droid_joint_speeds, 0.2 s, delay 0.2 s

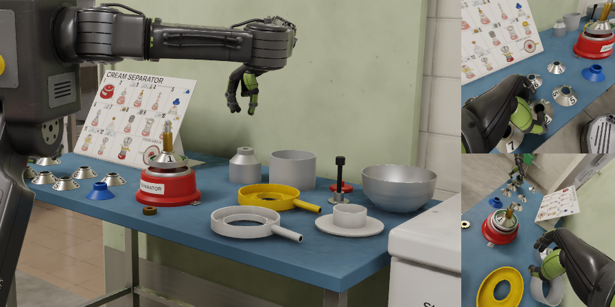R joints 79 70 -76 81 115 -70 -54, 497 -379 238, -1 0 -100, 50 87 0, 38, tips 15 20 124, 24 74 125, 6 73 125, -10 40 66, -21 39 59. L joints 55 50 -78 77 117 -43 -27, 495 193 52, -28 -38 -88, -79 61 -1, 28, tips 16 -17 107, 16 -76 107, 6 -44 74, -10 -40 66, -21 -39 59. Torso joints 443. Base. Camera -1216 -840 524, 94 27 -22, 28 -96 1

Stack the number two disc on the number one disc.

[0.00, 0.00, 0.00, 0.00, 0.00, 0.00, 0.00, 0.60, 0.000, 0.000, 0.000, 0.000, 0.000, 0.000, 0.000, 0.000, 0.000, 0.000, 0.000, 0.000, 0.000, 0.000, 0.000, -0.01, -0.02, 0.00, -0.02, 0.00, 0.00, -0.01, 0.71, 0.000, 0.000, 0.000, 0.000, 0.000, 0.000, 0.000, 0.000, 0.000, 0.000, 0.000, 0.000, 0.000, 0.000, 0.000, 0.000, 0.000, 0.000, 0.00]
